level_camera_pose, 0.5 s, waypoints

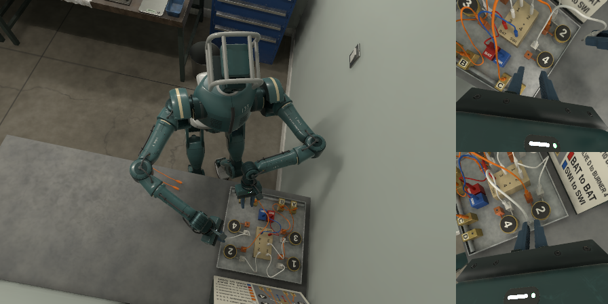R 134 1273 156, 54 81 -21, -35 0 -93, 11. L 242 1240 302, 10 88 -47, -98 0 -21, 32. Base. Camera 2203, 11 91 41, 99 -12 0
R534818289554581479465500407011 L560810325510588453402500479032 B500500500

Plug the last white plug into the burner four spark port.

R555825290554581479465500407000 L563798337506592462401500484027
